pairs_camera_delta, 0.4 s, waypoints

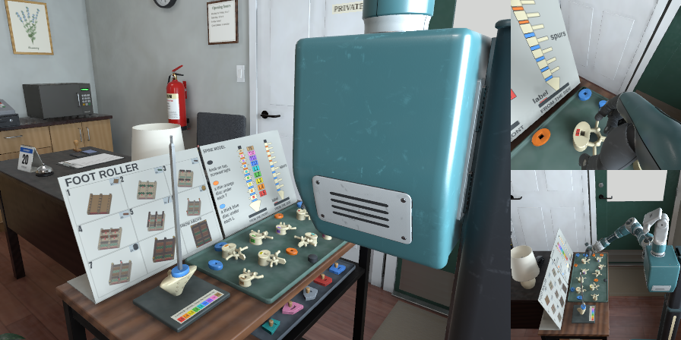R 180 112 1272, -40 81 43, 44 -24 87, 37, tips 15 11 124, 15 83 125, 6 43 75, -10 41 66, -22 39 60. Base. Camera 522, -1 -96 -27

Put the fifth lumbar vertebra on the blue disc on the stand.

position x=-13 y=+33 z=+26 rotation rx=+0.0 ry=-0.4 rz=-0.1 grip=+1 thumb thumb_x=+0 thumb_y=+0 thumb_z=+0 middle middle_x=+0 middle_y=+0 middle_z=+0 ring ring_x=+0 ring_y=+0 ring_z=-1 little little_x=+0 little_y=+0 little_z=+0 | base forward=+0 left=+0 turn_left=+0.0
